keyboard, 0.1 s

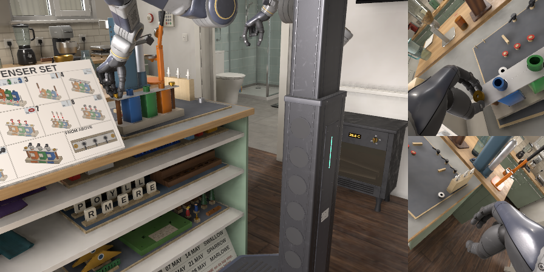R 218 100 1598, 0 100 0, -87 0 49, 34, tips 15 22 124, 24 72 126, 6 71 125, -10 40 66, -21 39 59. L -300 220 1143, 0 100 -1, 78 -1 -62, 17, tips 15 -31 124, 24 -64 125, 6 -62 125, -9 -41 57, -21 -41 51. Base. Camera 1247, -1 32 95, 100 3 0

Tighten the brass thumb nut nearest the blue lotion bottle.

L> a1 f1 e6 x15 thumb -1 2 1 middle 0 -1 0 ring -1 -1 0 little 0 -1 -1
